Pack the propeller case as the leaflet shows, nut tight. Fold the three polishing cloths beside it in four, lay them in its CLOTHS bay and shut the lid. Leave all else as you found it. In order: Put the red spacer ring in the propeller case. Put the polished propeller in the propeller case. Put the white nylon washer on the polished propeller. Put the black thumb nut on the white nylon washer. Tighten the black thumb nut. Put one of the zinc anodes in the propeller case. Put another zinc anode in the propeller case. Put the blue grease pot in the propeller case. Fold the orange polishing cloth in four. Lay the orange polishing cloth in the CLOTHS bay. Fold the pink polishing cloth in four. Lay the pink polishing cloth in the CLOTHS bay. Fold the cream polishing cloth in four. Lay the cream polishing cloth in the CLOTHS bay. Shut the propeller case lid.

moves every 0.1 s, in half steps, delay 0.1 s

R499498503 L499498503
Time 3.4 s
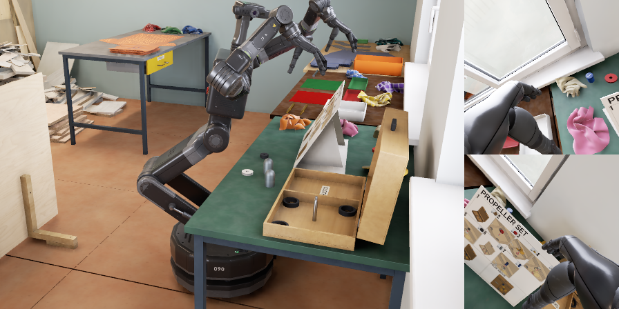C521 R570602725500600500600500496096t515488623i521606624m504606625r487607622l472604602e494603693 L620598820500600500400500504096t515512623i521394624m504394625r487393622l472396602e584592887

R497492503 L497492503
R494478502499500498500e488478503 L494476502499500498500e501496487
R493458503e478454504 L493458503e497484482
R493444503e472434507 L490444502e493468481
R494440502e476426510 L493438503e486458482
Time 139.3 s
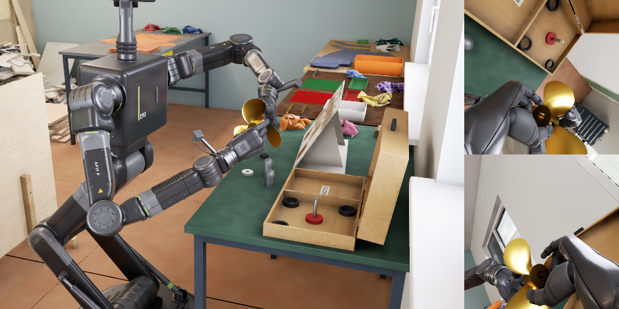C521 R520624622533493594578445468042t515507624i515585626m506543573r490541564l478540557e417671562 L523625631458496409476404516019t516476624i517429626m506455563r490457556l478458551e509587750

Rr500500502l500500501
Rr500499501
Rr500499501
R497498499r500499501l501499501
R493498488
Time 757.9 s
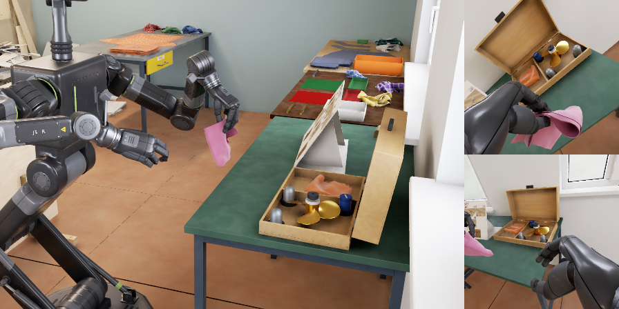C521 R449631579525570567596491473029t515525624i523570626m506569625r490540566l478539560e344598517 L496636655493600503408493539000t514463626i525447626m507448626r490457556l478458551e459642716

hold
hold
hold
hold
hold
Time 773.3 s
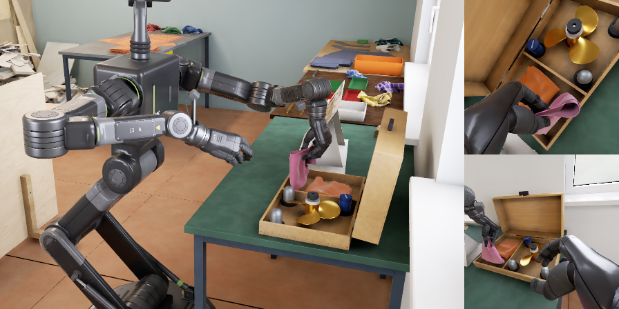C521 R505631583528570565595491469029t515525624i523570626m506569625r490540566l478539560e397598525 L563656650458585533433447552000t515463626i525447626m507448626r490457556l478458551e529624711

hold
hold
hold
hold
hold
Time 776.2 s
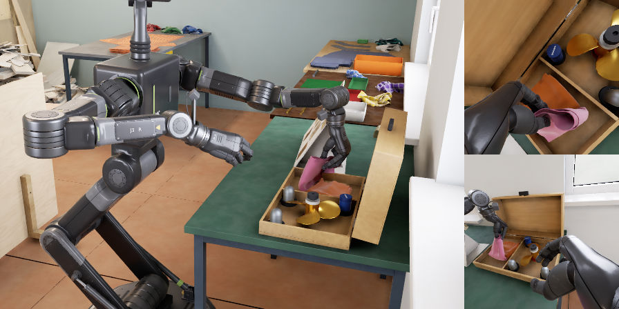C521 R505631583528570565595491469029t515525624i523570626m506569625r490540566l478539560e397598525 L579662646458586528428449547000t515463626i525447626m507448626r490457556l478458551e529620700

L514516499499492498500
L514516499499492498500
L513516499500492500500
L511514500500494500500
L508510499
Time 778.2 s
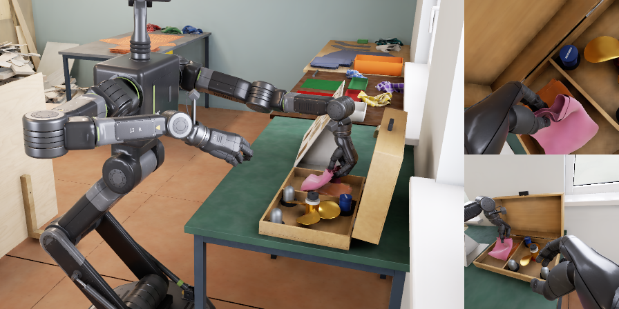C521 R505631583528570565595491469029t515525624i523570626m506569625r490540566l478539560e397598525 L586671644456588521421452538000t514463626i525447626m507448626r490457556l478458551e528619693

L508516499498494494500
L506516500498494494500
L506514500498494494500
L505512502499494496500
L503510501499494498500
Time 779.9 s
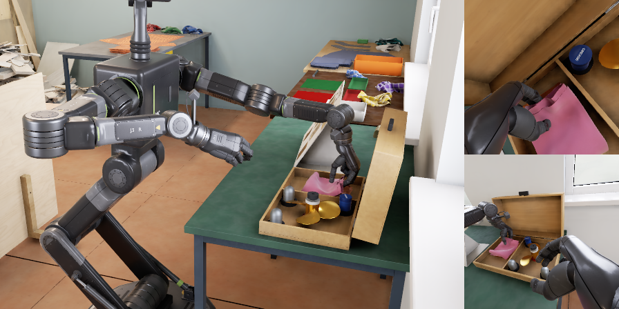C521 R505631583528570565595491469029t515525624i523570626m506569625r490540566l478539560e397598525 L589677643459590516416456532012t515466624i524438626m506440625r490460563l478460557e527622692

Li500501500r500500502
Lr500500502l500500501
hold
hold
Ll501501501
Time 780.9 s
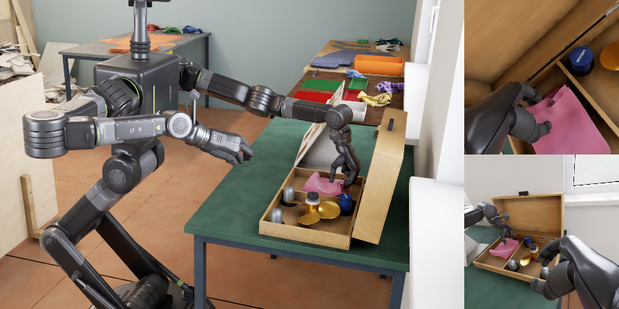C521 R505631583528570565595491469029t515525624i523570626m506569625r490540566l478539560e397598525 L590677643462591515415459533017t515470624i524437625m506437625r490460566l479461560e527623694

L508498499496500489500
L508500499496500489500
L509500501495500487500
L509498501495500487500
L509498501495500487500
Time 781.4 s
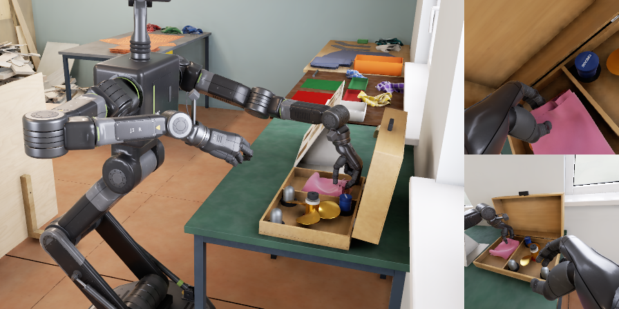C521 R505631583528570565595491469029t515525624i523570626m506569625r490540566l478539560e397598525 L593678642473596511411471534017t515470624i524437625m506437625r490460566l479461560e527626698

L509498501495500487500
L508498499494500485500
L506498500495500487500
L504498500496500491500
L503498501496500495500
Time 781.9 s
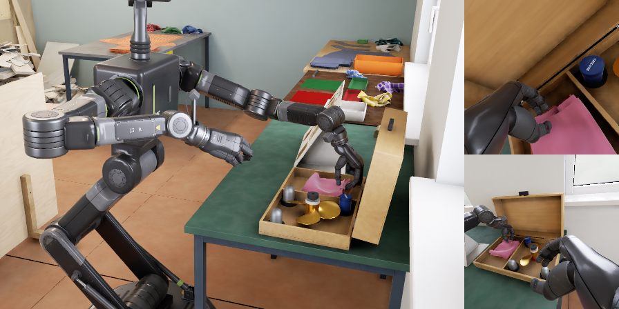C521 R505631583528570565595491469029t515525624i523570626m506569625r490540566l478539560e397598525 L596678641483598507408482535017t515470624i524437625m506437625r490460566l479461560e526629703

hold
L501498502499500498500
hold
hold
hold
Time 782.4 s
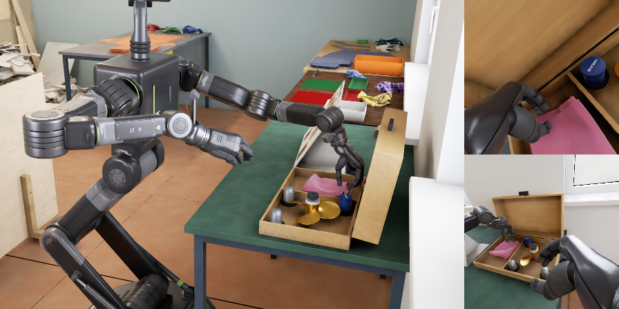C521 R505631583528570565595491469029t515525624i523570626m506569625r490540566l478539560e397598525 L596678641485599506408484535017t515470624i524437625m506437625r490460566l479461560e526630704

hold
L493482505499500496500t500505500i500495500m500494500e505494517
L488466509498500494500t500506500i500494500m500493500
L481448516496498491500
L473442519496498491500
L466438522496500491500
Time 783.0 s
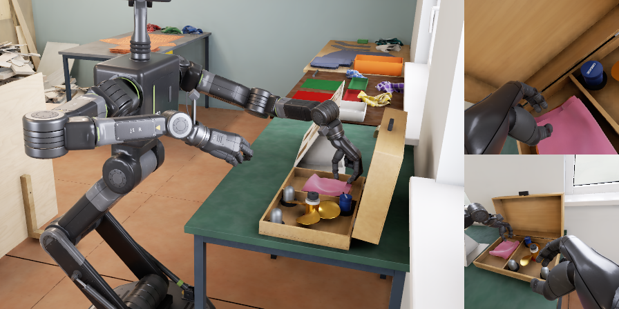C521 R505631583528570565595491469029t515525624i523570626m506569625r490540566l478539560e397598525 L594671643490599504407490535029t515475624i524431625m506431625r490460566l479461560e527629710

L460440524495500493500
L457446528495500493500
L454448531497500493500
L452448532498500494500
L452448532498500494500
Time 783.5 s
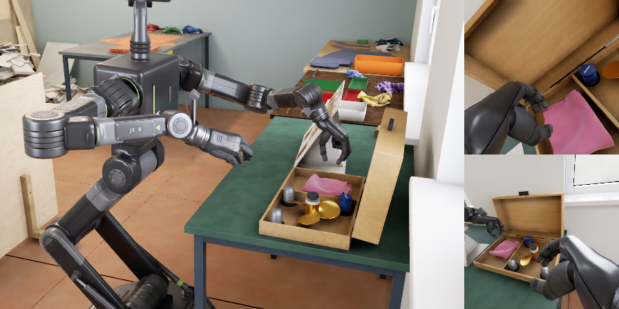C521 R505631583528570565595491469029t515525624i523570626m506569625r490540566l478539560e397598525 L585658648497600501406497535029t515475624i524431625m506430625r490460566l479461560e526629723

L452450532498502494500
L452448532497502493500e492484546
L452448532496500495500
L453448534496500495500
L453452534496500495500
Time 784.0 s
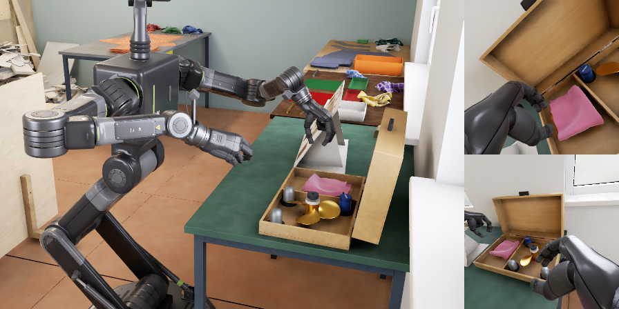C521 R505631583528570565595491469029t515525624i523570626m506569625r490540566l478539560e397598525 L572644656504600498406505535029t515475624i524431625m506430625r490460566l479461560e524626735

L454452535494500496500
L455452537493500498500
L455452539493502498500
L456454541493502498500
L455454539493500498500
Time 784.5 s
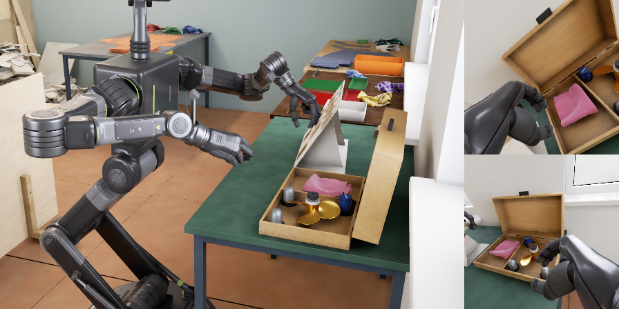C521 R505631583528570565595491469029t515525624i523570626m506569625r490540566l478539560e397598525 L561633665508599492407510535029t515475624i524431625m506430625r490460566l479461560e521624745

L459456538495500498500
L463460532495500498500
L471470524495500498500
L479478519
L489488511
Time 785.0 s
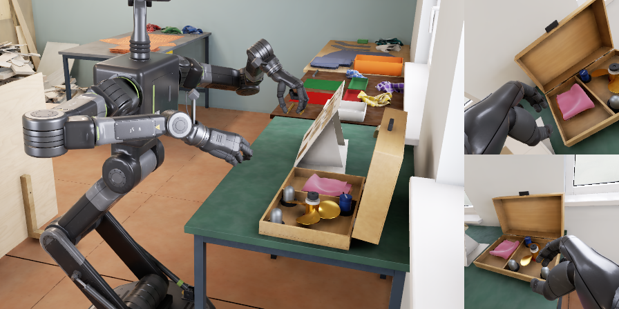C521 R505631583528570565595491469029t515525624i523570626m506569625r490540566l478539560e397598525 L552623672510599487407514535029t515475624i524431625m506430625r490460566l479461560e517620754

hold
hold
hold
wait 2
L502498499
hold
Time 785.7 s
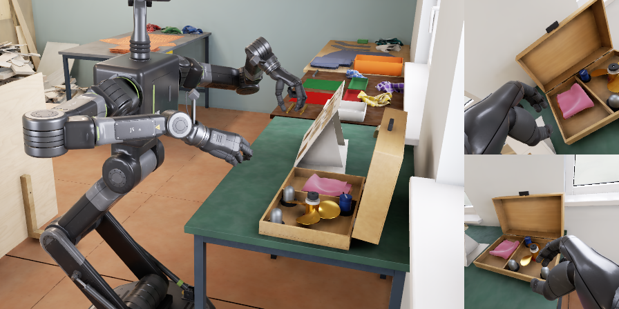C521 R505631583528570565595491469029t515525624i523570626m506569625r490540566l478539560e397598525 L551623673510599487407514535029t515475624i524431625m506430625r490460566l479461560e516619755

hold
hold
hold
B500504500
B500510500
B499517500
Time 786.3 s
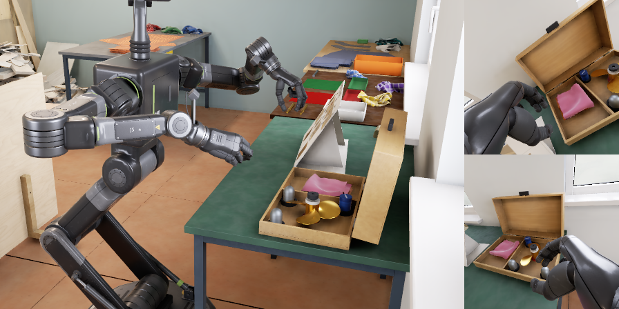C521 R505631583528570565595491469029t515525624i523570626m506569625r490540566l478539560e397598526 L551622673510599487407514535029t515475624i524431625m506430625r490460566l479461560e517619755

B498525499
B498532499
B498539499
B498545500
B497551499
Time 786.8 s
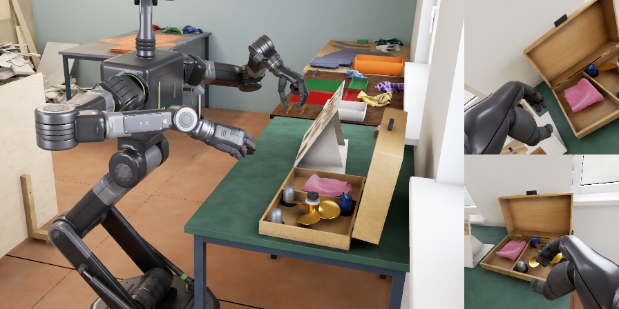C521 R508631597528570565595491469029t515525624i523570626m506569625r490540566l478539560e401598539 L555622686510599487407514535029t515475624i524431625m506430625r490460566l479461560e520619769

B497555499
B497560499
B497564499
B496567499
B496570499
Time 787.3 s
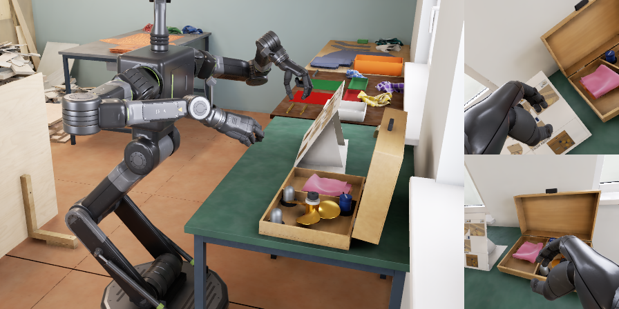C521 R516631625528570565594491468029t515525624i523570626m506569625r490540566l478539560e408598567 L563622714510599487407514535029t515475624i524431625m506430625r490460566l479461560e528619797

B496572499
B497573498
B496573498
B496572499
B496572499
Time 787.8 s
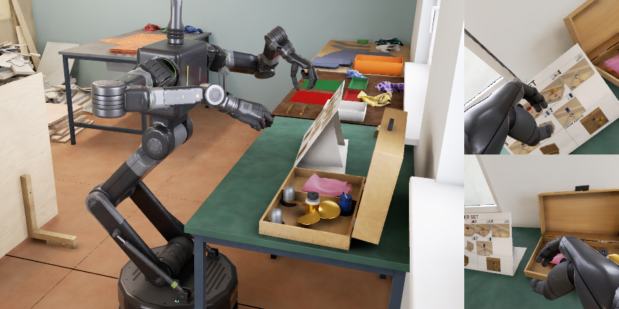C521 R525631661529570565594491468029t515525624i523570626m506569625r490540566l478539560e417598603 L573622750510599487408514536029t515475624i524431625m506430625r490460566l479461560e539619832

B497570499
B497567499
B497563499
B497559499
B497554499
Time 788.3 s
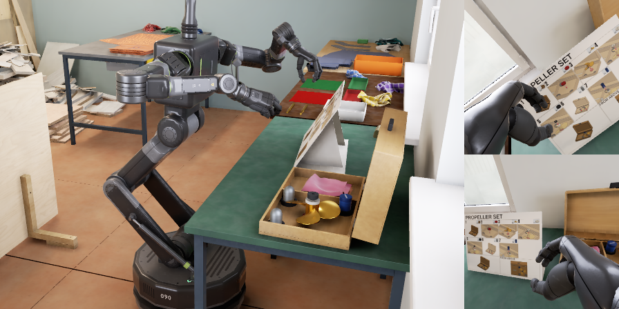C521 R535631695529570565594491467029t515525624i523570626m506569625r490540566l478539560e426598638 L583623784510599487408514536029t515475624i524431625m506430625r490460566l479461560e549619866

B497548499
B497543499
B498536499
B499530500
B499523500
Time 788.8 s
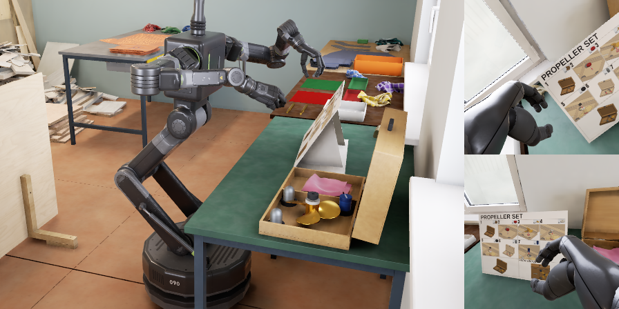C521 R541631717529570565594491467029t515525624i523570626m506569625r490540566l478539560e432598662 L589623806510599487408514536029t515475624i524431625m506430625r490460566l479461560e556619890

B499515500
B499508499
B504506497
B513511492
B525522485
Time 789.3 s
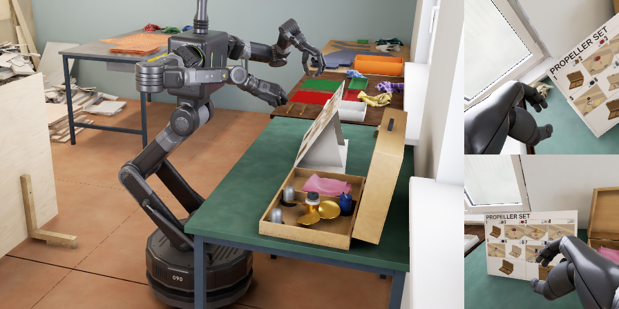C521 R543631725530570565594491467029t515525624i523570626m506569625r490540566l478539560e434598669 L591622814510599487408514537029t515475624i524431625m506430625r490460566l479461560e559619896

B535530480
B540534478
B538533479
B530526482
L487492494499502498500 B518516489
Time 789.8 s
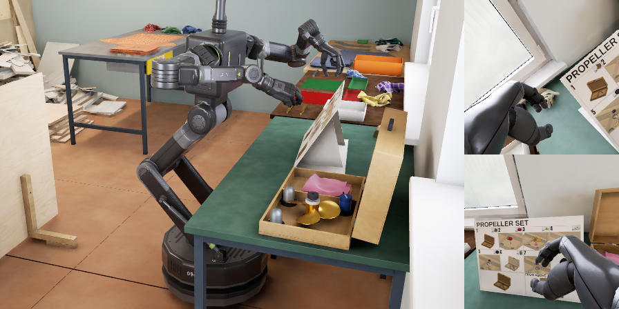C521 R560631728533571562592492461029t515525624i523570626m506569625r490540566l478539560e447597679 L614623814508599486410513542029t515475624i524431625m506430625r490460566l479461560e585619898

hold
hold
hold
hold
hold
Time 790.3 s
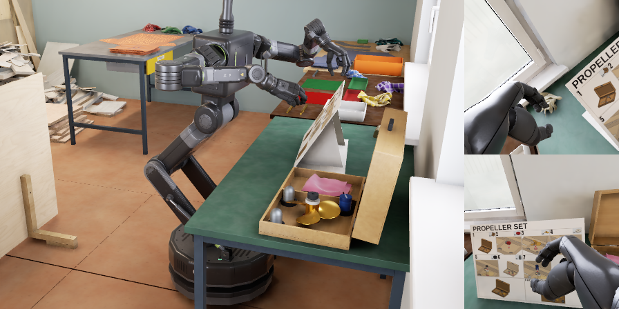C521 R562631728535570562591491459029t515525624i523570626m506569625r490540566l478539560e449599682 L618622812509599486412515545029t515475624i524431625m506430625r490460566l479461560e592619898

hold
hold
hold
hold
L511500506499498498500t500503500i500497500m500498500
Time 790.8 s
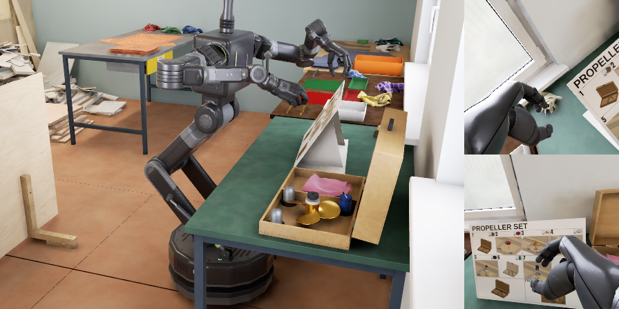C521 R563631728535570562591491459029t515525624i523570626m506569625r490540566l478539560e450598682 L619622813508599486412514545029t515475624i524431625m506430625r490460566l479461560e592619898

L527504513499496496500
L543508522500494494500m500498500
L553510526499494492500
L559510528499494492500
L559508528499494492500
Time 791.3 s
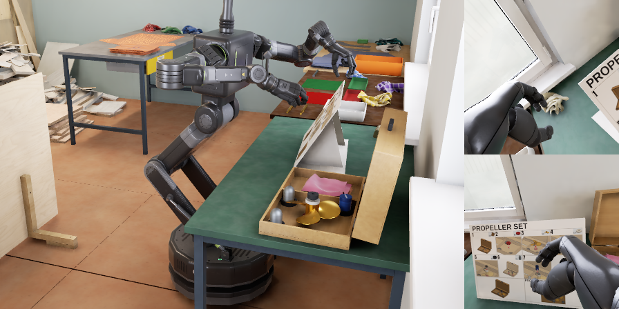C521 R563631728535570562591491459029t515525624i523570626m506569625r490540566l478539560e449598682 L626624816513598486411518542035t515478624i524428625m506428625r490460566l479461560e590620902

L556510527498492490500
L556510527498492490500
L557512525498492490500
L558512522499494492500
L555518515499494492500
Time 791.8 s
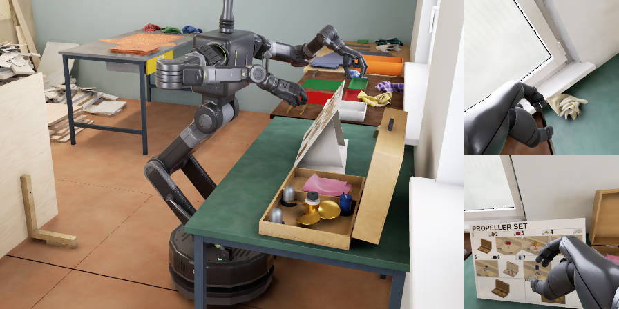C521 R563631728535570562591491459029t515525624i523570626m506569625r490540566l478539560e449598682 L641626823521597485410525536035t515478624i524428625m506428625r490460566l479461560e587621906

L556524510500494489500
L553530505500494489500
L552532501500494489500
L553532498498492490500
L553534498500492489500
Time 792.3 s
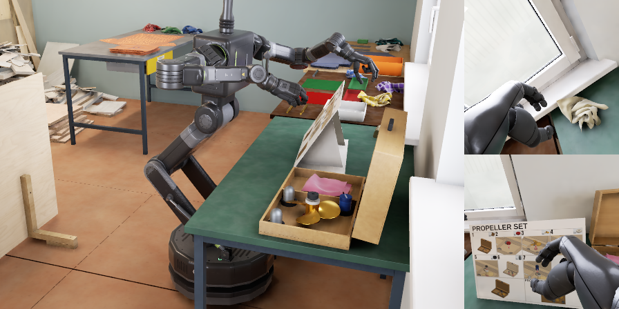C521 R563631728535570562591491459029t515525624i523570626m506569625r490540566l478539560e449598682 L655633825529595486411532532035t515478624i524428625m506428625r490460566l479461560e587625905

L552534497501494491500
L552534497500494489500
L549532498498494490500
L542528498499494492500e505510485
L534520499500496494500e506506487
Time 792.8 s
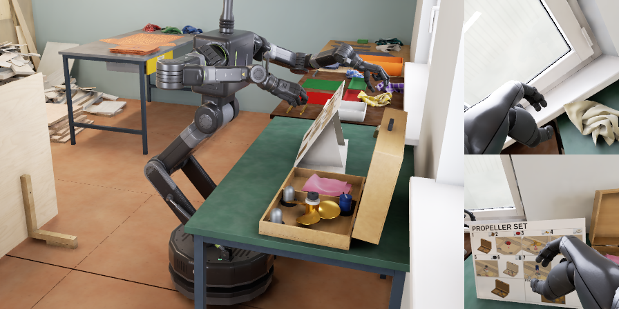C521 R563631728535570562591491459029t515525624i523570626m506569625r490540566l478539560e449598682 L669642824537592488412539526035t515478624i524428625m506428625r490460566l479461560e588630900

L525514499500498496500
L513508499
L503500501499500498500
L499498503
hold
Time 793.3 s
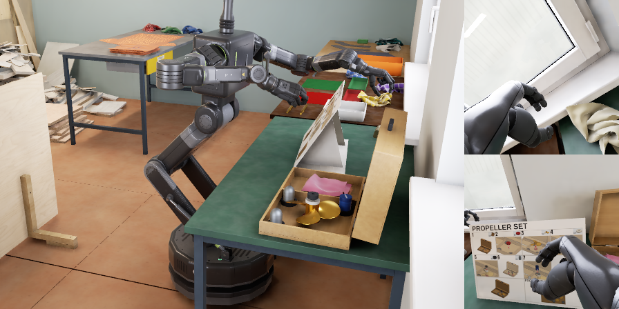C521 R563631728535570562591491459029t515525624i523570626m506569625r490540566l478539560e449598682 L675645823540591489413542525035t515478624i524428625m506428625r490460566l479461560e589631898

hold
L498500501504506500500
L494504500507512502500
L491508499512520504500
L487512499515524505500
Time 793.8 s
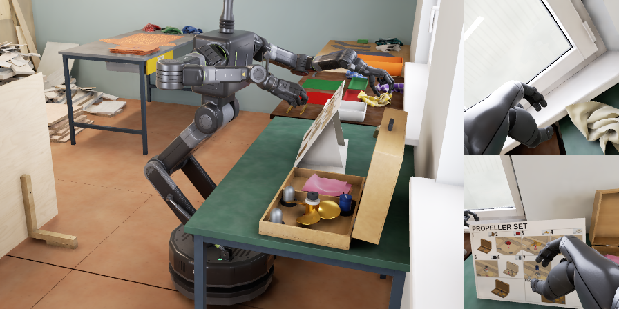C521 R563631728535570562591491459029t515525624i523570626m506569625r490540566l478539560e449598682 L674645824540591489414541529035t515478624i524428625m506428625r490460566l479461560e589631898

L487510501517528504500
L487510501515528505500
L487510499515528505500
L487514499515528505500
L487512499517528504500
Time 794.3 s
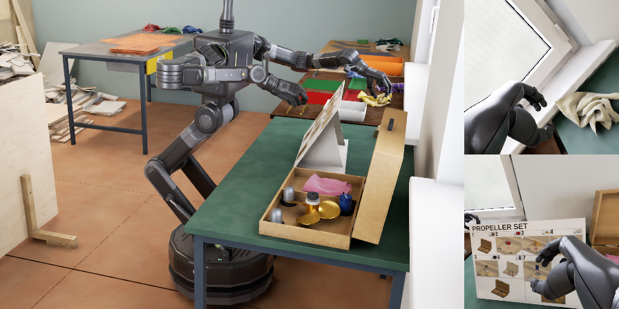C521 R563631728535570562591491459029t515525624i523570626m506569625r490540566l478539560e449598682 L671649823534594493422532553035t515478624i524428625m506428625r490460566l479461560e589627901

L486514497517528504500
L486514497516528502500
L486516497517528500500
L486518497517528495500
L484522498517528493500
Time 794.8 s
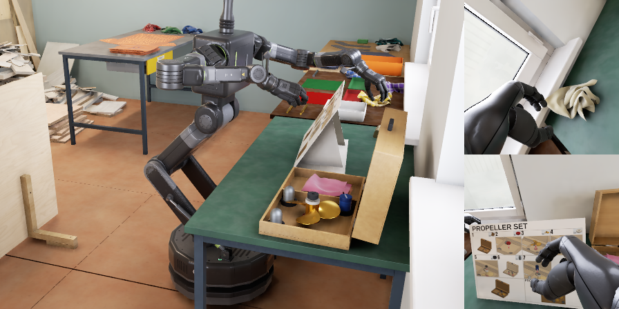C521 R563631728535570562591491459029t515525624i523570626m506569625r490540566l478539560e449598682 L667653823531595499437521575035t515478624i524428625m506428625r490460566l479461560e589625901

L484524498516526492500
L486524497515526490500
L485522495515526490500
L486522497516528492500
L486522497516528492500
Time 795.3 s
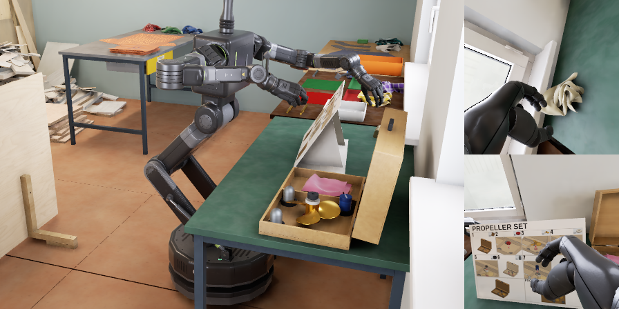C521 R563631728535570562591491459029t515525624i523570626m506569625r490540566l478539560e449598682 L664659822539592505458513590035t515478624i524428625m506428625r490460566l479461560e588625902

L487524499515526490500
L486522497515524490500
L488518498514522492500
L490514497510518494500
L493512498507512495500
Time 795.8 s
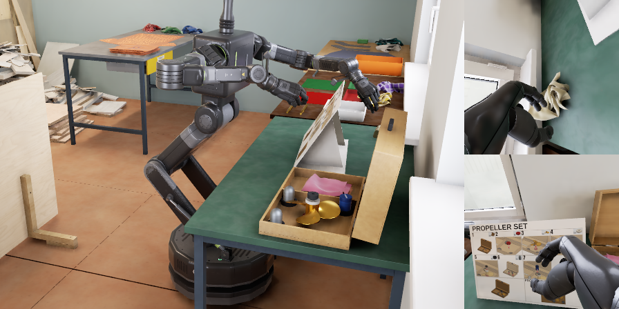C521 R563631728535570562591491459029t515525624i523570626m506569625r490540566l478539560e449598682 L661664821547588507477504597035t515478624i524428625m506428625r490460566l479461560e588626903

L496506500504506499500
hold
hold
L504496500494496500500t500503500i500498500m500497500
L510492498488490503500t500505500i500495500m500495500
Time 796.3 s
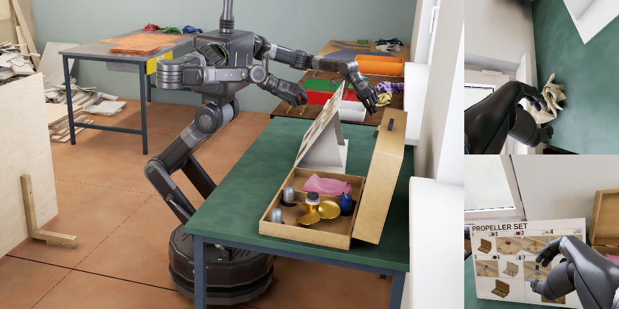C521 R563631728535570562591491459029t515525624i523570626m506569625r490540566l478539560e449598682 L660666821549587508485500599035t515478624i524428625m506428625r490460566l479461560e588626903

L515490500480484504500e499498503
L519490499476480505500
L522488500472478505500
L522488496472478505500
L523488497472478505500
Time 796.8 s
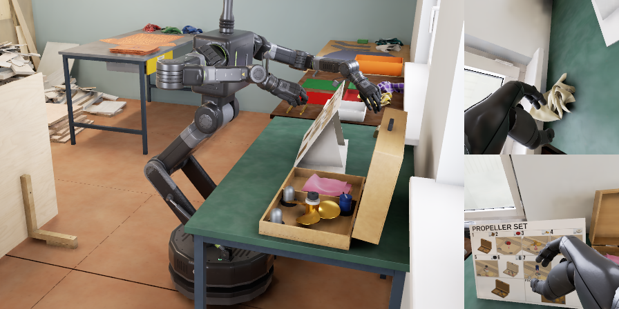C521 R563631728535570562591491459029t515525624i523570626m506569625r490540566l478539560e449598682 L664664820546589499471515595044t515483624i524423625m507423625r490460566l479461560e587626903

L521488498472478507500
L521488498472478507500
L523488497474476504500
L523490497474476504500
L523490497473478502500
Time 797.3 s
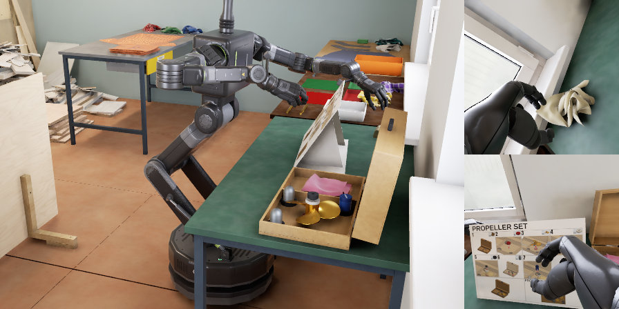C521 R563631728535570562591491459029t515525624i523570626m506569625r490540566l478539560e449598682 L670661819543589487453535581044t515483624i524423625m507423625r490460566l479461560e586630903

L522492496472478500500
L524494495473478496500
L525498492474478493500
L527500492475478491500
L526502490476478488500
